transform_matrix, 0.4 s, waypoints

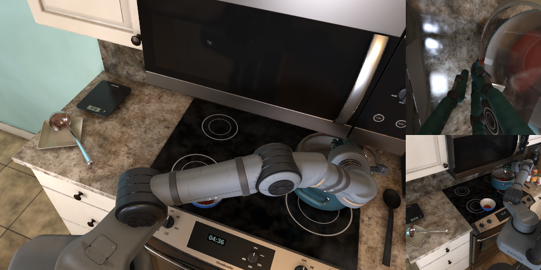R 505 -663 231, 87 -29 -40, -49 -62 -62, 20. Base. Camera -168 -200 971, 68 -2 -73, 1 -100 3
matrix: 0.072 -0.490 0.869 0.505 -0.734 -0.616 -0.287 -0.663 0.676 -0.617 -0.404 0.231; gripper: 0.020
base: 0.000 0.000 0.000

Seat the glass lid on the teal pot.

matrix: 0.046 -0.467 0.883 0.503 -0.750 -0.600 -0.278 -0.663 0.659 -0.650 -0.378 0.229; gripper: 0.000
